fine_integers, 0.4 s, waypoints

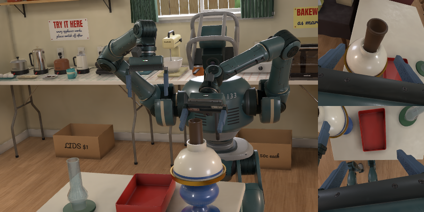R 423 -217 359, 21 0 -98, 3 -100 1, 110. L 542 -42 275, 80 -20 -57, -24 -97 0, 110. Base. Camera 1825 34 725, -95 -15 -28, -13 99 -8
42283,-21711,35855,31168,454,3266,11000,54154,-4219,27455,26691,-3332,13978,11000,0,0,0

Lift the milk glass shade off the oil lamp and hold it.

42290,-21706,35851,31168,455,3264,11000,58109,-5302,24267,26691,-3326,13975,7300,-18,8,-1
